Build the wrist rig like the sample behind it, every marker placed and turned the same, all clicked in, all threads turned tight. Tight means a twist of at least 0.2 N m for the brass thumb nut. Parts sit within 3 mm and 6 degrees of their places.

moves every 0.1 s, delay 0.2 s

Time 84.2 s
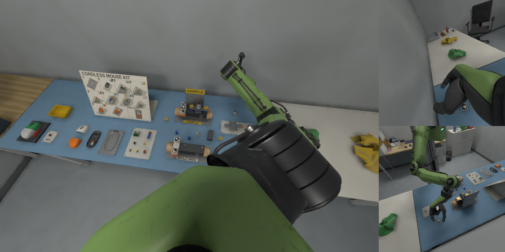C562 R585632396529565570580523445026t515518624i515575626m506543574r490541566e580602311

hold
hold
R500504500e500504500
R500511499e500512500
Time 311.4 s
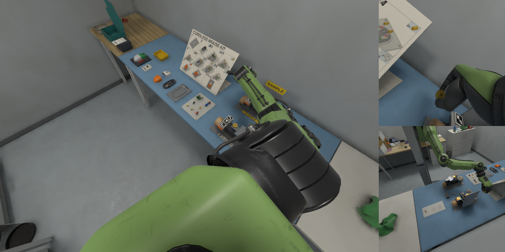C562 R596648413522596518566471570011t515528624i515564625m506545563r490542556e581599313

R524468515507485489500
R519468514506484490500
R516467513505484489500
R512467512504484489500
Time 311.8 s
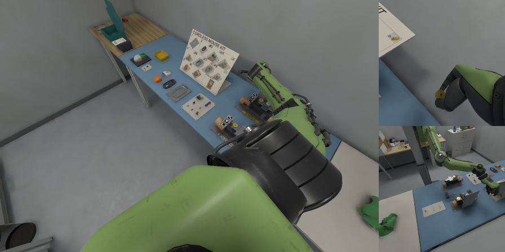C562 R608635421531589534544455578011t515528624i515564625m506545563r490542556e591590312

R508467511504484490500
R504468510504483491500
R500469509503483490500
R497471508502483490500
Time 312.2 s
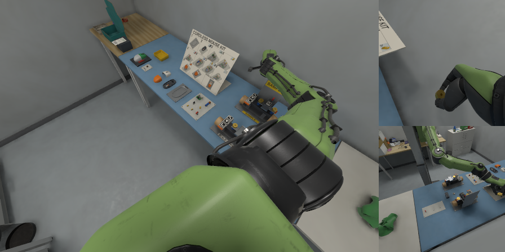C562 R614622426534581547517445582011t515528624i515563625m506545563r490542556e597580311

R494471508501483490500
R491473506501483491500
R488474505500483491500
R486476504500482491500
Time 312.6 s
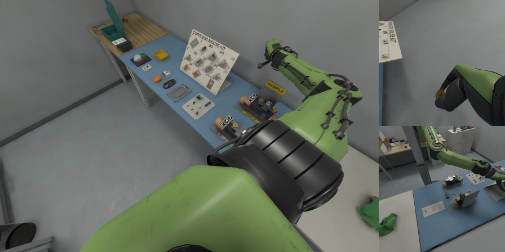C562 R612608431532574559485442580011t515528624i515563625m506545563r490542556e602567311

R484477503499482491500
R483479501498483491500
R481480500498483491500
R479482499497482492500
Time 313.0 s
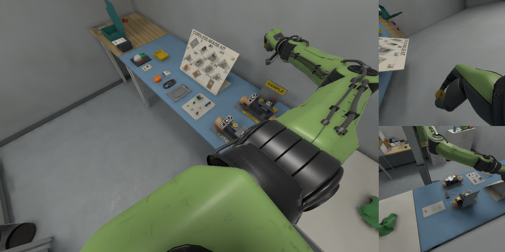C562 R606598432525571566458447574011t515528624i515563625m506545563r490542556e603557313

R477484497497482492500
R476486496496482492500
R476487495496482492500
R475489493495483492500
